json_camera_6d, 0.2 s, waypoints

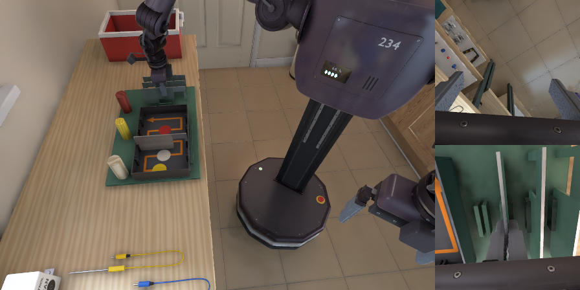R -207 -207 915, 0 59 80, -10 -80 59, 3. L 269 146 383, -1 59 80, 84 43 -31, 110. Base. Camera 1500, 1 -59 -80
{"right": {"position": [-0.207, -0.207, 0.915], "rotation": [-0.995, 0.075, -0.061, -0.097, -0.801, 0.591], "gripper": 0.003}, "left": {"position": [0.269, 0.146, 0.383], "rotation": [0.535, -0.678, 0.504, 0.845, 0.433, -0.315], "gripper": 0.110}, "base": [0.000, 0.000, 0.000]}

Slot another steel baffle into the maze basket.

{"right": {"position": [-0.207, -0.228, 0.882], "rotation": [-0.996, 0.076, -0.053, -0.093, -0.801, 0.591], "gripper": 0.000}, "left": {"position": [0.269, 0.146, 0.383], "rotation": [0.535, -0.678, 0.504, 0.845, 0.434, -0.314], "gripper": 0.110}, "base": [0.000, 0.000, 0.000]}
